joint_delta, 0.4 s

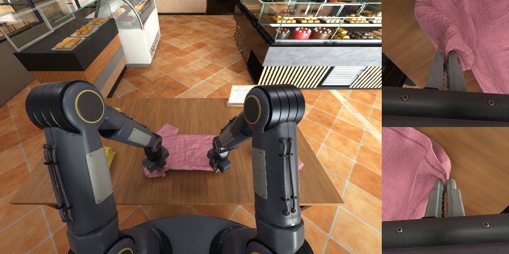R joints -26 50 -21 114 -8 22 73, 407 -127 862, 0 1 -100, -81 -59 0, 4. L joints -20 40 -14 118 -23 28 80, 391 150 901, 0 0 -100, 78 -63 0, 5. Torso joints 582. Base. Head 0 49. Camera 52 0 1593, 66 0 -75, 0 -100 0

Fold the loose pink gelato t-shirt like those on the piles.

R516489495488575512574499 L480505474446569559596502 B500500500 E501500
